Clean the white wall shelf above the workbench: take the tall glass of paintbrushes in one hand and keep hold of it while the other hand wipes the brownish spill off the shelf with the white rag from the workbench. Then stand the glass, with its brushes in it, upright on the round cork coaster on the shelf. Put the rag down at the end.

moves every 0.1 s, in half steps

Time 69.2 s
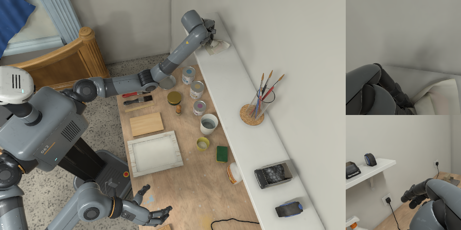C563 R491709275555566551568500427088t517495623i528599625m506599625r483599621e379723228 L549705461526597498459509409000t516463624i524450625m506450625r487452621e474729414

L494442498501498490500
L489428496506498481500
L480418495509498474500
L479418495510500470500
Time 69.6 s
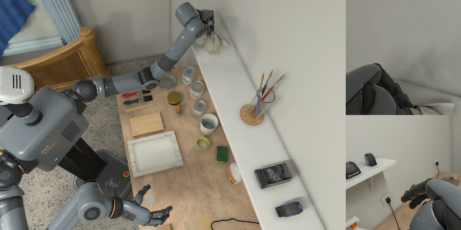C563 R491709275555566551568500427088t517495623i528599625m506599625r483599621e379723228 L548691460537593502462517409000t516463624i524450625m506450625r487453621e475724414

L480426497510500470500
R500500500 L484438499509498474500e497500508
L488452498506498481500
L492466497505500487500m500510495
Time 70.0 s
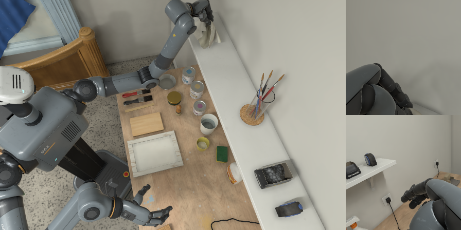C563 R491709275555566551568500427088t517495623i528599625m506599625r483599621e379723228 L544676460555583508468530410000t516463624i524450625m506450625r487453621e475724415

L496482499503500492500
hold
hold
L500500500
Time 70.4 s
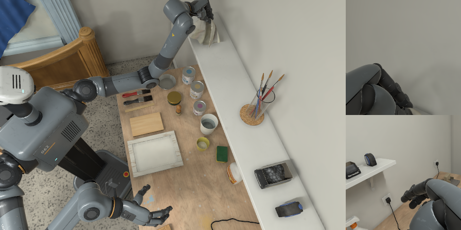C563 R491709275555566551568500427088t517495623i528599625m506599625r483599621e379723228 L544674460557582509469532411000t516463624i524450625m506450625r487453621e475724415

hold
hold
hold
hold
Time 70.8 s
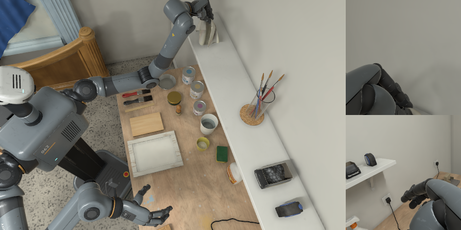C563 R491709275555566551568500427088t517495623i528599625m506599625r483599621e379723228 L544674460557582509468532411000t516463624i524450625m506450625r487453621e475724415

L494500481501504498500
L486500459504508495500
L480500434509514492500
L476500416509518492500
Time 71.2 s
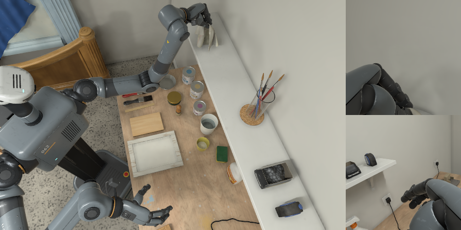C563 R491709275555566551568500427088t517495623i528599625m506599625r483599621e379723228 L541674450561579508463537415000t516463624i524450625m506450625r487453621e475729412

L472500402510520491500
L471500395512522489500
L469502392512524489500e495540473
L469502394511524491500e494536475
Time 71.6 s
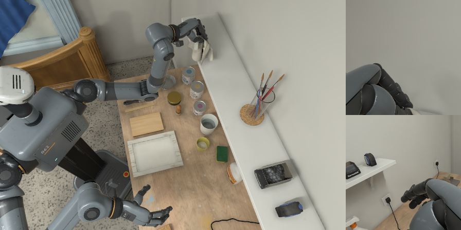C563 R491709275555566551568500427088t517495623i528599625m506599625r483599621e379724228 L535674430567574505455546423000t516463624i524450625m506450625r487453621e474738406

L469502394511524491500e495530473
L469500392512524489500
L471502393512524489500
L472504391512526489500
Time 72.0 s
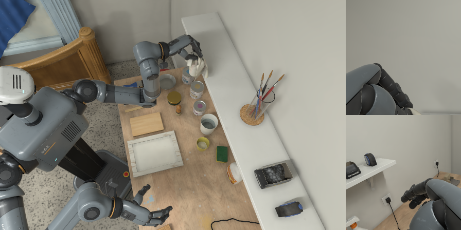C563 R491709275555566551568500427088t517495623i528599625m506599625r483599621e379724228 L528675405574567499447558438000t516463624i524451625m506450625r487453621e473745400

L474510392512526489500
L479518394512526489500e481536481
L487532396512526489500e472546490
L494544401513526487500
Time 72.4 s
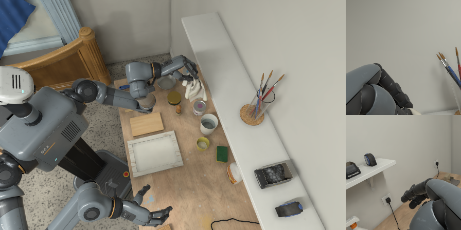C563 R491709275555566551568500427088t517495623i528599625m506599625r483599621e379723228 L524679382579561491442568455000t516463624i524451625m506450625r487453621e469753395

L503556406513526487500
L510564410513526487500
L515572419512526489500t505470486
L519578426512524489500
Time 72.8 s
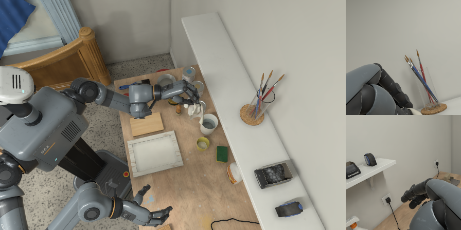C563 R491709275555566551568500427088t517495623i528599625m506599625r483599621e379723228 L526691365581556483442576471000t516463624i524451625m506450625r487453621e457766397

L520582431511524491500e436550531
L519586432509524492500e438542534
L516588436508524494500
L510588440509524499500
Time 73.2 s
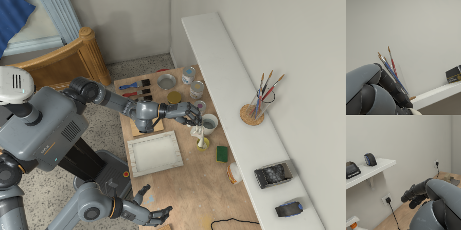C563 R491709275555566551568500427088t517495623i528599625m506599625r483599621e379723228 L529709350581553473443581487000t516463624i524451625m506450625r487453621e444775403

L503592442508524503500
L500594445505524504500
L496596450506524508500
L491596452504524512500e468508527
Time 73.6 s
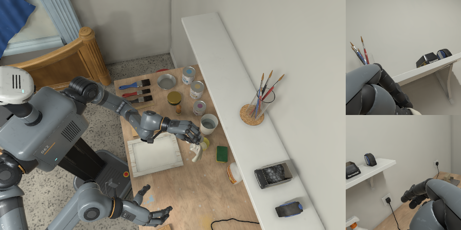C563 R491709275555566551568500427088t517495623i528599625m506599625r483599621e379723228 L529732336572558462438578503000t516463624i524451625m506450625r487453621e434780407

L486596455504524514500
L485598459502522518500
L481598462504522520500
L479598463503522522500t505470486
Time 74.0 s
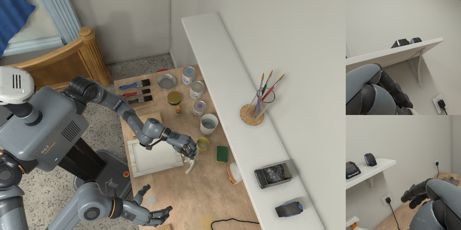C563 R491709275555566551568500427088t517495623i528599625m506599625r483599621e379723228 L525754327556568453430569516000t516463623i524451625m506450625r487453621e428781411

L478598465503522522500
L476598464502522524500e499492527
L476596466502522524500e506490525
L478598467502522524500e510490520
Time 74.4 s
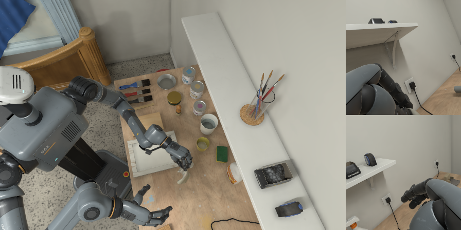C563 R491709275555566551568500427088t517495623i528599625m506599625r483599621e379724228 L520772320538576447423558527000t516463623i524451625m506450625r487453621e427780416

L480600466501520522500e513490513
L484596465502518520500
L496592469503514516500
L505588472502510511500
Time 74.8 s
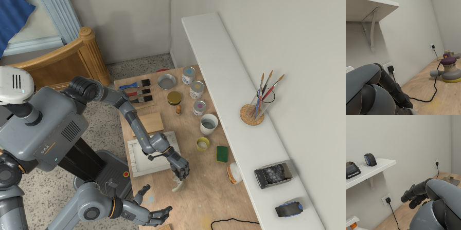C563 R491709275555566551568500427088t517495623i528599625m506599625r483599621e379723228 L516796312519581445420545539000t516463623i524451625m506450625r487453621e431778417

L515582474500506506500
L522576474499504504500
L527572477
L529568478
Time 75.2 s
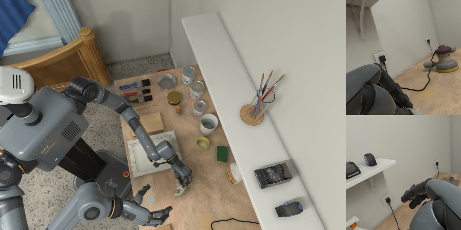C563 R491709275555566551568500427088t517495623i528599625m506599625r483599621e379723228 L521813306515581444420543541000t516463623i524451625m506450625r487453621e433780409

L529568478
L528566480
L523558482
L517544487
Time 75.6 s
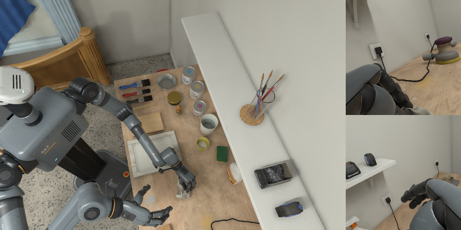C563 R491709275555566551568500427088t517495623i528599625m506599625r483599621e379723228 L527825302515581444420543541000t516463623i524451625m506450625r487453621e436780399

L509524492
hold
hold
hold
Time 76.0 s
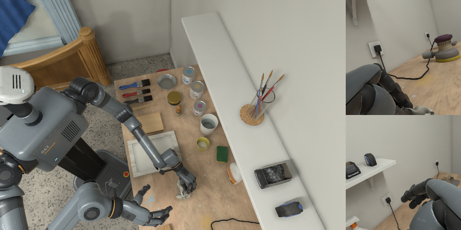C563 R491709275555566551568500427088t517495623i528599625m506599625r483599621e379723228 L528828301515581444420543541000t516463623i524451625m506450625r487453621e437780396

L500494500t505471487i499518492m500509495r500499501
L500488500t503488497i500501500m500494501r499487504
L502484501t501523503i503468504m500465504r497465505
L500484500t502544500i505449500m500447500r495446500
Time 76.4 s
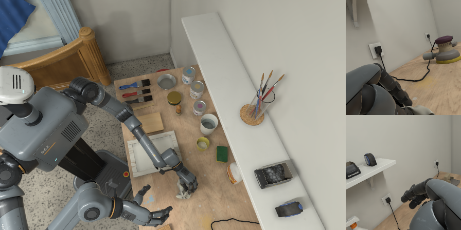C563 R491709275555566551568500427088t517495623i528599625m506599625r483599621e379724228 L528825301515581444420543541022t516471625i525434628m506430629r485429626e437780397

L500480500t501550498i504454499r496457497
L499472502i503473495
L500454500i501488497m500490498r499491497
L497436501m500495499
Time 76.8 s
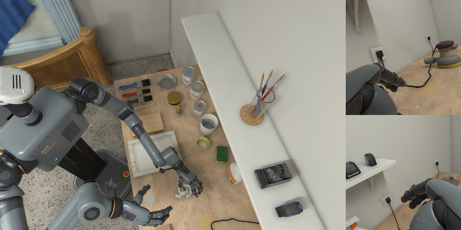C563 R491709275555566551568500427088t517495623i528599625m506599625r483599621e379724228 L528817301515581444420543541096t517512622i529398625m506394625r482394622e438780400

L486420510
L471416522
L460424531e488490559
L454438535
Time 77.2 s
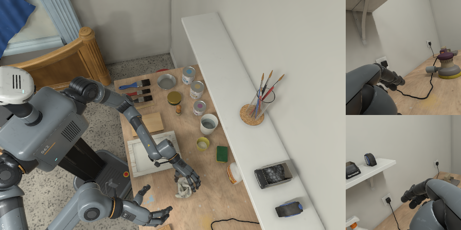C563 R491709275555566551568500427088t517495623i528599625m506599625r483599621e379724228 L521801306516581444420543541096t517513622i529396624m506393625r482393621e437778410

L458456530
L469470521
L486486510
L497496503
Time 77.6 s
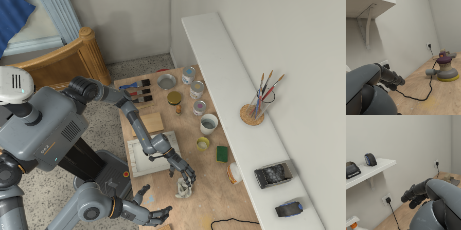C563 R491709275555566551568500427088t517495623i528599625m506599625r483599621e379723228 L516795310515581444420544541096t517513622i529396624m506393625r482393621e434777417

L500500500
hold
hold
hold
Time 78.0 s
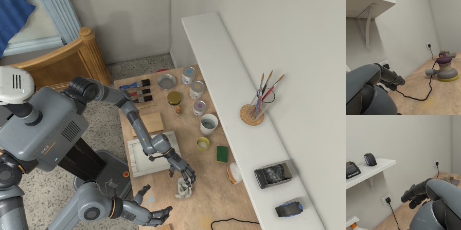C563 R491709275555566551568500427088t517495623i528599625m506599625r483599621e379723228 L516795310515581444420543541096t517513622i529396624m506393625r482393621e434777417

hold
hold
hold
hold
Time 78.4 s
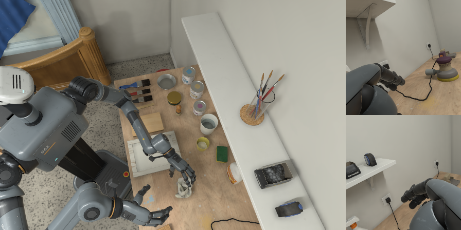C563 R491709275555566551568500427088t517495623i528599625m506599625r483599621e379723228 L516795310515581444420543541096t517513622i529396624m506393625r482393621e434777417

hold
hold
hold
hold
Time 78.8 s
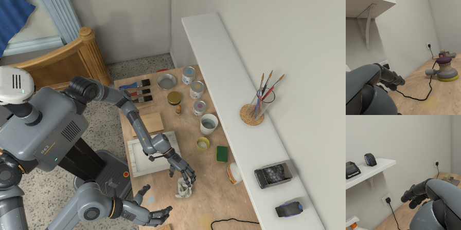C563 R491709275555566551568500427088t517495623i528599625m506599625r483599621e379723228 L516795310515581444420543541096t517513622i529396624m506393625r482393621e434777417

hold
hold
hold
hold
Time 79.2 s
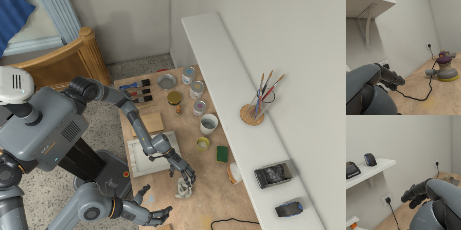C563 R491709275555566551568500427088t517495623i528599625m506599625r483599621e379723228 L516795310515581444420543541096t517513622i529396624m506393625r482393621e434777417

done
